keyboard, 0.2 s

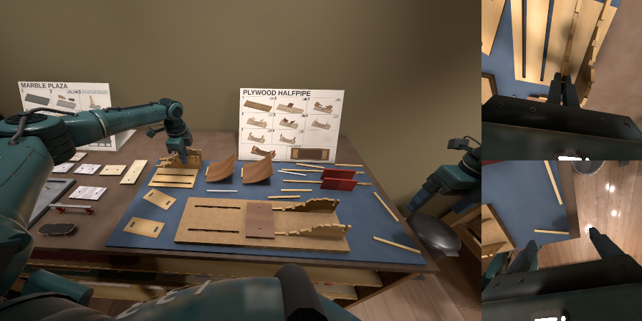R 477 371 247, 1 100 -1, 100 -1 -5, 96. L -219 454 520, 1 100 0, 6 0 100, 5. Base. Head 15 41. Camera 1383, 0 66 75, 100 0 0

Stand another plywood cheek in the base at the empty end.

L> r13 s1 q1 x5
